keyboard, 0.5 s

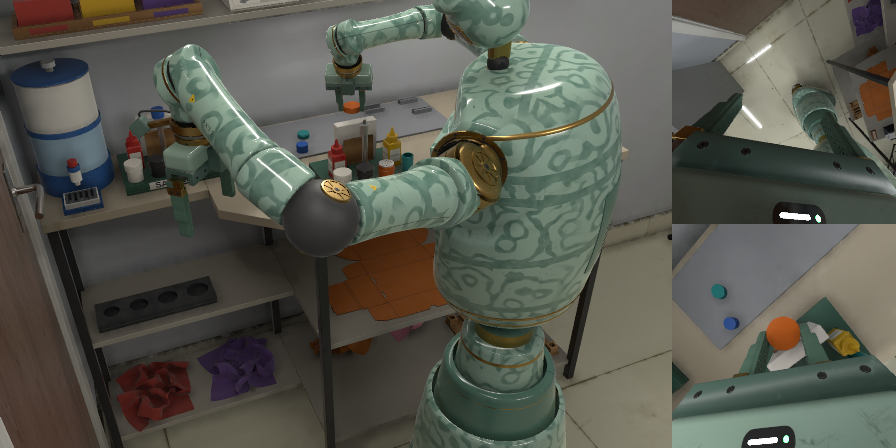R 18 726 1616, 6 94 35, 99 -2 -12, 43. L -212 565 896, 0 100 0, 39 0 92, 110. Base. Camera 889, -2 56 83, 100 3 0

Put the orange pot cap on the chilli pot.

R> d42 r25 s100 e10 x10
